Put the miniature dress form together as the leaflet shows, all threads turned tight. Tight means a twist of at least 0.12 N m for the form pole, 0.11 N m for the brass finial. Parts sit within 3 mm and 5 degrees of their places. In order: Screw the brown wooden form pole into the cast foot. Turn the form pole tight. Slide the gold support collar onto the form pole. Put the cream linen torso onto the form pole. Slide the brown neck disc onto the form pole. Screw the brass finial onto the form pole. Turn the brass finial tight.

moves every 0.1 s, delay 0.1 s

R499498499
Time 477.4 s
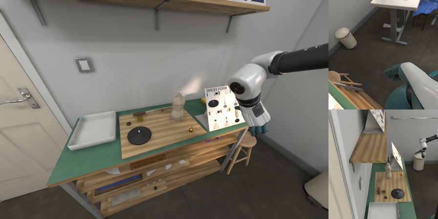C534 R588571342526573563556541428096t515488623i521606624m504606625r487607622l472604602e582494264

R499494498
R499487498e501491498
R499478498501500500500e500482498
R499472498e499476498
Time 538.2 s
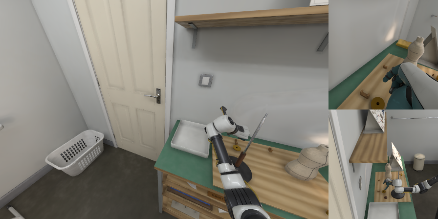C531 R610620374526586543596483477044t515507624i515587625m506543574r490540566l479539559e565617287

R510529483506523510500
R510530486505520508500
R509526491503515505500
R506518497501509503500
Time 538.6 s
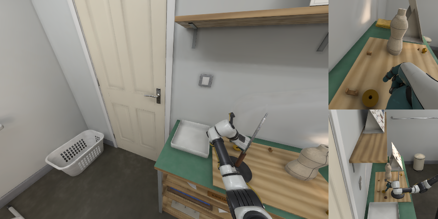C531 R615633368527586542585498448044t515506624i515587626m506543574r490540566l479539559e566618286

R503509500
R501502500
hold
hold
R499498499
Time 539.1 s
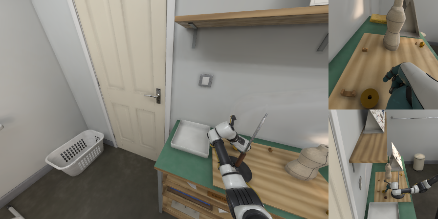C531 R617637368528587541582500443044t515506624i515587626m506543574r490540566l479539559e566617287

hold
R500501500501500500500
R501504502
R504510506
R505515509
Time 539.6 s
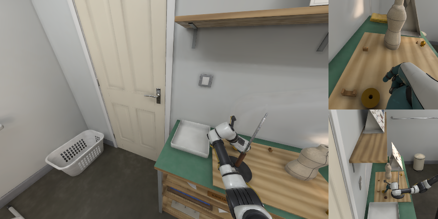C531 R617639369528587541582500443044t515506624i515587626m506543574r490540566l479539559e566617287

R505516509
R504514508t500503500i500496500
R503510506t500505500r500500499
R502507503t500503500r500501500
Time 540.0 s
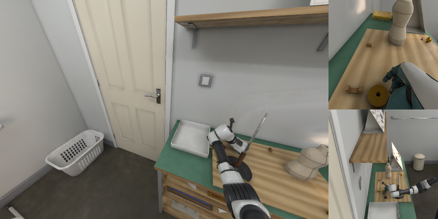C531 R619645373528587541582500443044t515507624i515587626m506543574r490540566l479539559e564615290

Rt500504500i500497500r500500499
Rt499500500i499500500r500500501
Rt500499500
Rt500510500i500489500
Rt500511500
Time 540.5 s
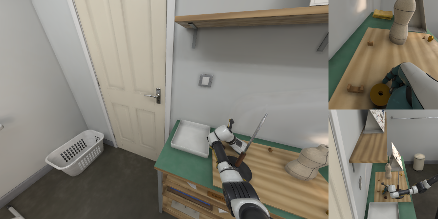C531 R620647374528587542582501443038t515510624i515583626m506543574r490540566l479539559e564614291

Rt500511500
Rt500501499i500498499r500500499
Rt500505499i501494499m500500498r500500497l500500498
Rt500509498i501490498m500500497l501500497
Rr500500497
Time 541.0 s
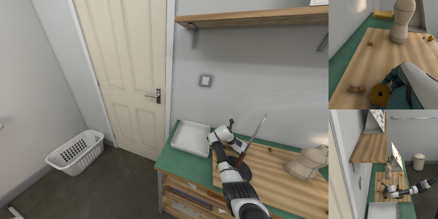C531 R620647374528587541582500443028t516517624i515576625m506543574r490540565l479539559e564614291

Rt500512498i501488498m500500497r500500497l501501497
Rm500500497r500500497
Rm500500497r500500497l500500498
Rm500500497r500500497l500500498
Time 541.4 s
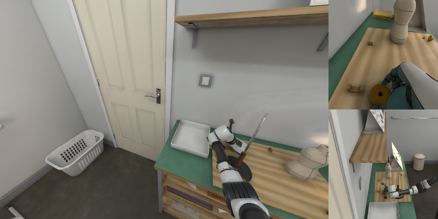C531 R620647374528587541582500443026t515518624i515575625m506543569r490540561l479540555e564614291

hold
Rm500500497r500501497l500501498
hold
Rm500500497l500501498
hold
Rm500501498r499501499l500501499
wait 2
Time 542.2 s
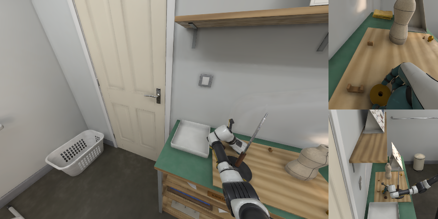C531 R620647374528587541582500443027t515518624i515575625m506544563r490541557l478542551e564614291

R500492499r500502499
R500486498
R500477499
R497471499
R488463504498495502500
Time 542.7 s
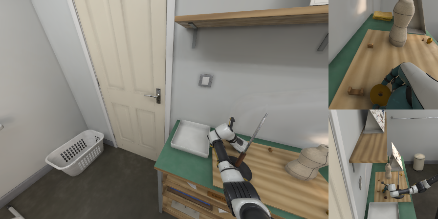C531 R620643374528587541582500443027t515518624i515575625m506544563r490543556l478542551e564613291

R478459509495489505500
R469456514494484506500
R463456515493480507500
R461456513493478507500
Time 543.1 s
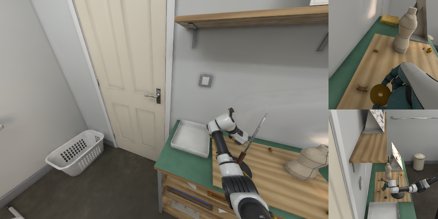C531 R612628377518590540589502455027t515518624i515575625m506544563r490543556l478542551e563610295

R461456512493477507500
R460456511495476506500
R460457511496476506500
R460457511498477506500
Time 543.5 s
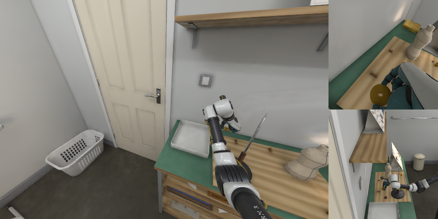C531 R595611383497594534599509485027t515518624i515575625m506544563r490543556l478542551e557603301

R460456511499477505500
R459457510501476505500
R460457509502477504500t502511498
R460456508503477504500
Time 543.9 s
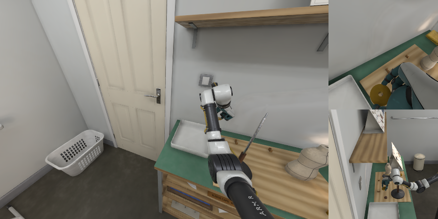C531 R578594388480594528597516518027t515518624i515575625m506544563r490543556l478542551e551594307

R460456507504478503500
R459456506504478503500
R457457505505478503500
R457457503505478503500
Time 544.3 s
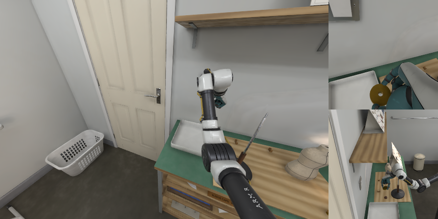C531 R561577391467592523585518549027t516518624i515575625m506544563r490543556l478542551e544585312

R457459501505478502500
R457459500506478502500
R455459499506478502500
R455459496506479501500
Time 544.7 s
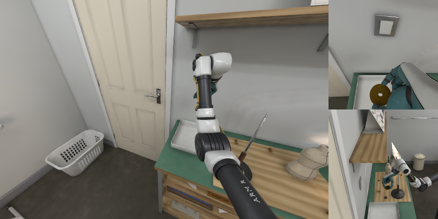C531 R546562392459589518568517571027t516518624i515575625m506544563r490543556l478542551e538575314

R455459494506479500500
R455461492507479500500t500511499
R456461490507480501500
R462466490506482501500
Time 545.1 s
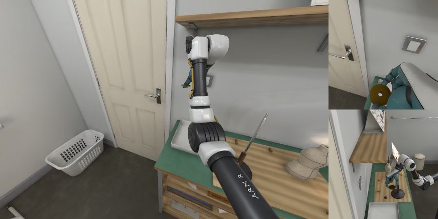C531 R527546391453588512543511590027t516518624i515575625m506544563r490543556l478542551e530564315

R467471490505485500500
R473477491504488500500
R478480491504490500500
R483485493503492500500
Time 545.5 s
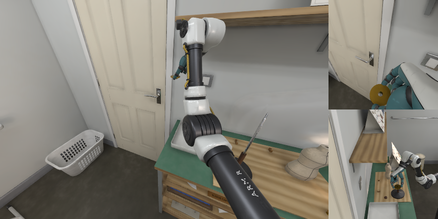C531 R511532387451587507518502598027t516518624i515575625m506544563r490543556l478542551e525556315

R488489494502495500500
R493493496
R497496497501499500500
hold
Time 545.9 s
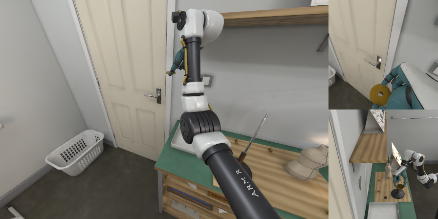C531 R506528385450587505510500600027t516518624i515575625m506544563r490543556l478542551e524553314

hold
R500498499
B499499497
B496497486
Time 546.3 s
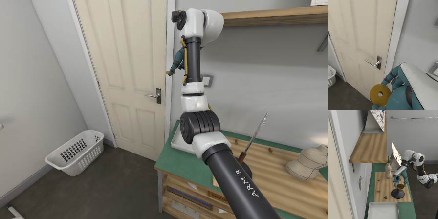C531 R506528385450587506509499600027t516518624i515575625m506544563r490543556l478542551e524554314

B492494472
B488491457
B485489445
B482487436
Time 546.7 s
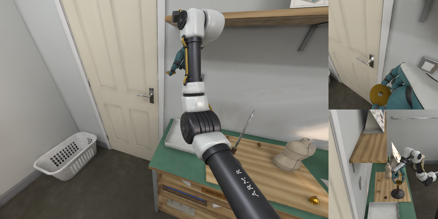C531 R506528384451587505509499600027t516518624i515575625m506544563r490543556l478542551e525554313

B480486431
B480485427
B480485428
Rt499512498 B481486432
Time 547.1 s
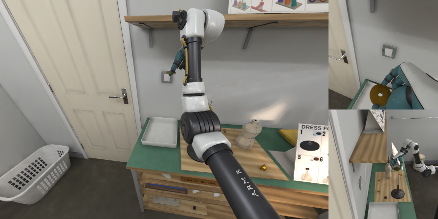C531 R506528384450587506509499600027t516518624i515575625m506544563r490543556l478542551e527554312

B483488439
B486489448
B489492461
B493495477
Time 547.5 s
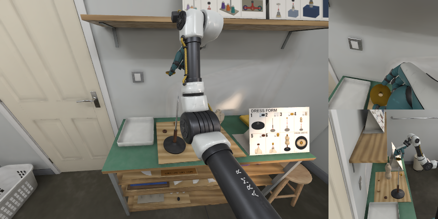C531 R506528385450587506509499600027t514518624i515575625m506544563r490543556l478542551e523554314

B497498491
hold
hold
hold
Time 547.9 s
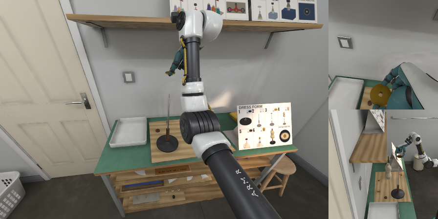C531 R505528385450587506509499600026t514518624i515575625m506544563r490543556l478542551e523553314

Rt502511498
hold
hold
hold
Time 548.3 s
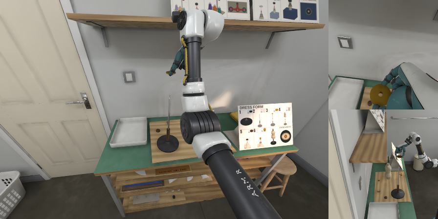C531 R506528385450587506509499600027t515518624i515575625m506544563r490543556l478542551e524554314

hold
R499502499
R499507499
R499515499
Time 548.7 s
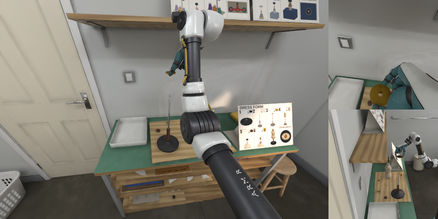C531 R506529385450587506509499600027t515518624i515575625m506544563r490543556l478542551e524554314

R499521499
R499528499499500500500
R499531499
R499530498
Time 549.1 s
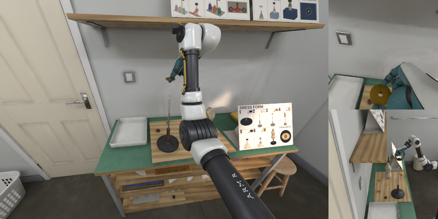C531 R506536385450587506510499600027t515518624i515575625m506544563r490543556l478542551e523563314

R499526498
R499519497
R499512498
R499504498
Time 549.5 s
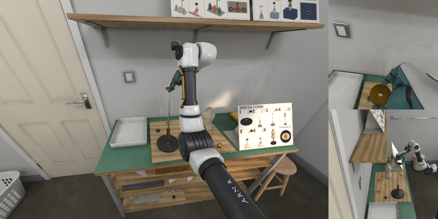C531 R506549385450587505510500600027t515518624i515575625m506544563r490543556l478542551e523573313

hold
hold
R499502499
R499507499
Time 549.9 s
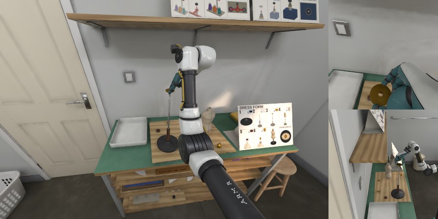C531 R506551385450587505510500600027t515518624i515575625m506544563r490543556l478542551e523575313

R499511499
R499513499
R499514499
R499516498
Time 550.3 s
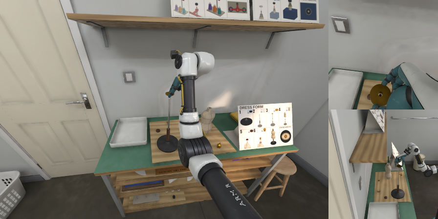C531 R506556385450587505510500600027t515518624i515575625m506544563r490543556l478542551e523579312

R499519498
R499525498
R499534499
R499542499
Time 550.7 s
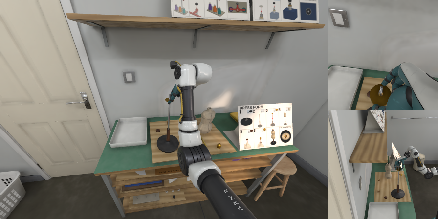C531 R506566385450587505510500600027t515518624i515575625m506544563r490543556l478542551e524586310

R499547498
R499548498
R499549498
R499548498
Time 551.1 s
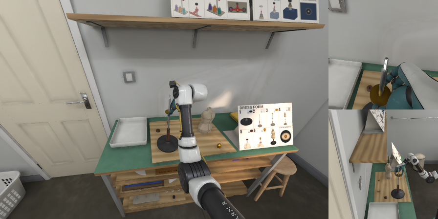C531 R506586385450587505509500600027t515518624i515575625m506544563r490543556l478542551e524600303

R499548498
R499545499
R499537499
R499528498
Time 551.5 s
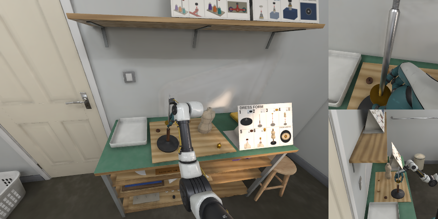C531 R506604385450587505509500600026t516518624i515575625m506544563r490543556l478542551e526612295

R499518498
R499511499
R499504499
hold
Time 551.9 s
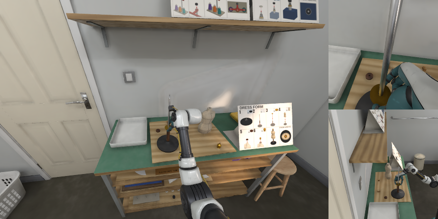C531 R506614385450587505509500600026t516518624i515575625m506544563r490543556l478542551e526616291

hold
Rt501508499i501491499
Rt500503500i500497500
Rt500499500i500501500
Rt500497500i500503500
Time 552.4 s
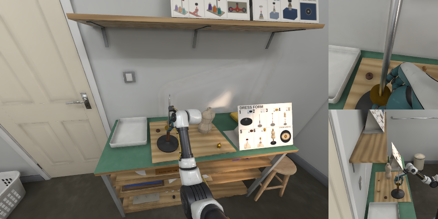C531 R506614385450587505510500600027t516518624i515576626m506544563r490543556l478542551e526616291

Rt500495500i500505500
Rt500494500i500506500m500499505r500498504l501498502
Rt500496500i500504500m500500506l501497503
Rm500500506r500498507l500499504
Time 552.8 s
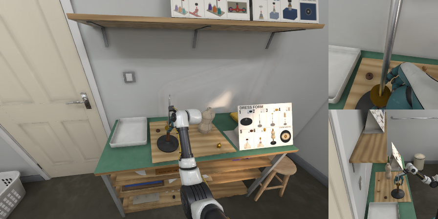C531 R506614385450587505510500600035t515513624i515581625m506544565r490542558l479541552e526616291

R500499499t500495500i500505500m500500506r500500504l500499503
R503498498t500495500i500505500m500499505r500500504
R507496498t500495500r500500502l500500502
R514492497m500500502r500500502l500500502
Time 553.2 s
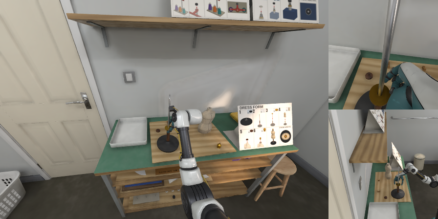C531 R507614385450587505509500600042t515508624i515586626m506543573r490541563l478539556e527617291

R520490497r500500502
R524489496l501500502
R523490496r500499501
R517492497r500499501l501500502
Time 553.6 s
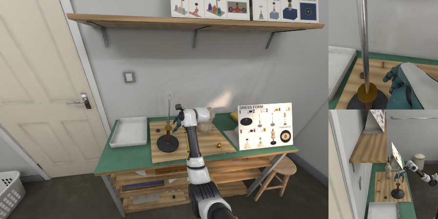C531 R515610384450587505510500600044t515506624i515587625m506543574r490541565l479539558e534617292

R510494498
R504496499l500500501
hold
hold
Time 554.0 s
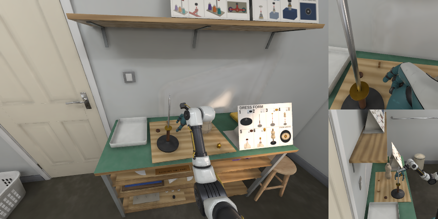C531 R519609384450587505509500600044t515506624i515587625m506543574r490540566l479539560e539616293

R503497501500501499500
R509495504499503499500t500501500i500499500
R517491509499505498500i500499500
R525488513500507498500
R535484518500511497500t500506500i501495500m500500499r500500499l500500499
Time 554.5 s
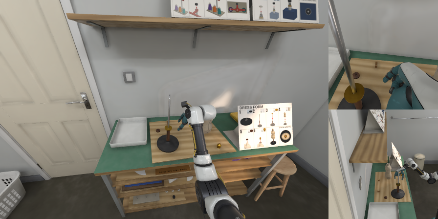C531 R523608386452587506513501599044t515506624i515586625m506543574r490540566l479539560e541615295

R543481521499514496500t500501500i501500500m500500501r500501500l501500500
R546477524498518496500t500505500i500495500m500500499r500500499l500500499
R547476525498521497500t500501500i500499500m500500501r500500501l500500501
R547475525499522498500t499500500i499500500
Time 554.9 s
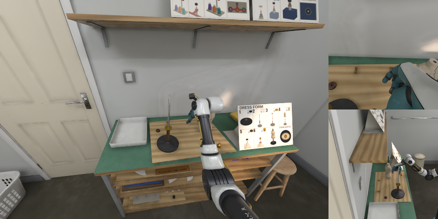C531 R540601395457590513532502595040t515509624i516584625m506543574r490540566l479539559e547606301

R548476523500522499500t499500500i500499500
R550476520502520501500i500501500
R553477517504518502500i500499500
R553479513505516503500t501501500
